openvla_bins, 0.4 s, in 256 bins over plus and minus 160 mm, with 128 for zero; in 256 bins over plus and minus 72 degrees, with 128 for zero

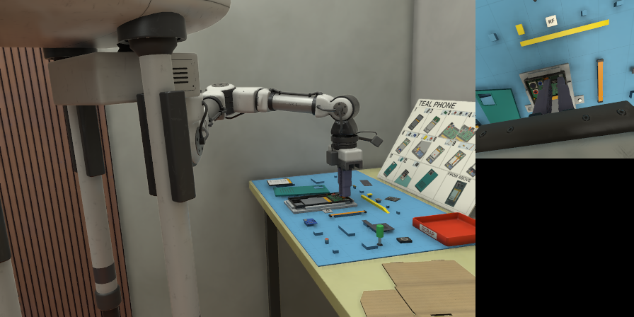R 289 88 1013, 6 98 20, 16 19 -97, 11. Base. Camera 346, -6 -98 -20

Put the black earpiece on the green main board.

128 133 130 128 128 128 60 128 128 128
